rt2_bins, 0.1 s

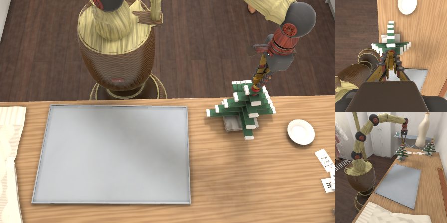R 467 527 280, 0 1 -100, 100 8 0, 9. Base. Camera 955 174 1080, -43 5 -90, 3 100 4

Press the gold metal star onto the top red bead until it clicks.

0 128 129 132 128 128 128 254 128 128 128
